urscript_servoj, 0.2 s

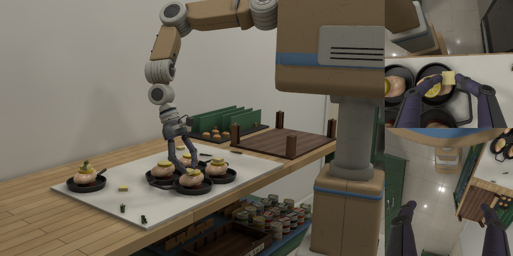R joints 158 -16 -116 79 -47 72 108, 283 29 536, 0 0 -100, 0 100 0, 126, tips 0 -74 146, 0 74 147. L joints -45 88 -85 99 30 17 67, -174 452 97, -12 -44 -89, -96 26 1, 24, tips 0 20 146, 0 -20 146. Torso joints 704. Base. Camera -1359 -125 544, 88 42 -24, 43 -90 0
servoj([2.7633, -0.2743, -2.0276, 1.3737, -0.8236, 1.2631, 1.8906]) # right
rq_move(0) # right
set_thumb([0.000, -0.074, 0.146]) # right
set_index([0.000, 0.074, 0.147]) # right
servoj([-0.7854, 1.5379, -1.4888, 1.7217, 0.5287, 0.2930, 1.1688]) # left
rq_move(207) # left
set_thumb([0.000, 0.020, 0.146]) # left
set_index([0.000, -0.020, 0.146]) # left
set_torso([0.704])
set_base([0.000, 0.000, 0.0000])

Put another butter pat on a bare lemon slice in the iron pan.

servoj([-0.7370, 1.6146, -1.4419, 1.7785, 0.4495, 0.3058, 1.2017]) # left
rq_move(237) # left
set_thumb([0.000, 0.017, 0.145]) # left
set_index([0.000, -0.016, 0.145]) # left
set_base([0.000, 0.000, -0.0005])
